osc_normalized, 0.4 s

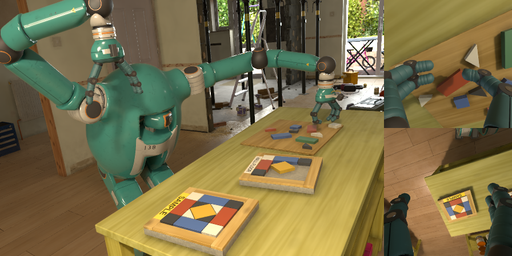R 357 -257 326, 0 0 -100, 0 100 0, 126, tips 0 -75 146, 12 74 147, -12 74 147. L 527 564 53, 0 -1 -100, -27 -96 1, 42, tips 0 30 130, 12 -29 131, -12 -29 131. Base. Camera 1192 -651 468, -76 59 -28, 64 76 -10

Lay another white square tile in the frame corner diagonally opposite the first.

[0.000, 0.000, 0.000, 0.000, 0.000, 0.000, -1.00, 0.000, 0.000, 0.000, 0.000, 0.000, 0.000, 0.000, 0.000, 0.000, -0.044, 0.502, -0.078, -0.001, 0.000, 0.254, 0.33, 0.000, 0.000, 0.000, 0.000, 0.000, 0.000, 0.000, 0.000, 0.000, 0.000, 0.000, 0.000]
